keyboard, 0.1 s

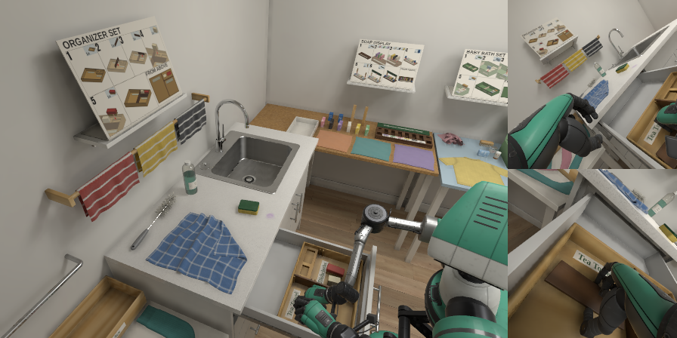R 241 1162 626, 0 100 0, -86 0 50, 32, tips 15 15 108, 16 79 109, 6 43 74, -10 40 66, -21 39 60. L 168 922 483, -32 87 38, 56 49 -67, 29, tips 14 -25 124, 23 -69 126, 7 -69 125, -10 -40 67, -22 -39 60. Base. Camera 1164, 1 59 81, 100 -1 0

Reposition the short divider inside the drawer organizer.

R> w1 L> x1
